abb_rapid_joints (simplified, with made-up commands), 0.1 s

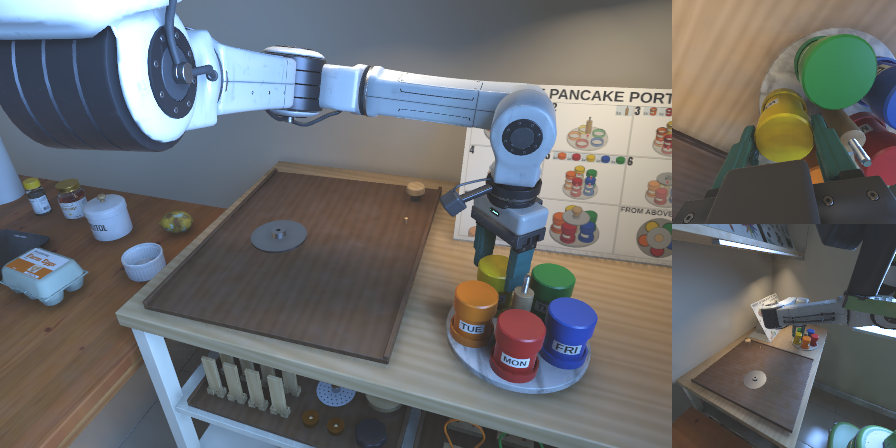R joints -9 74 96 98 -73 -87 -45, 652 -311 83, 0 0 -100, -72 -70 0, 58. Torso joints 505. Base. Camera 51 -287 531, 79 31 -54, 33 -94 -5
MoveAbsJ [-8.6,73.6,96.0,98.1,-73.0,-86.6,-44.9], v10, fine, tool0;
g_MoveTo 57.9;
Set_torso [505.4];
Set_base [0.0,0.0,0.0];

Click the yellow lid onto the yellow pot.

MoveAbsJ [-8.8,73.7,95.9,98.5,-72.9,-86.8,-45.2], v20, fine, tool0;
g_MoveTo 48.1;
Set_base [0.3,0.0,0.0];
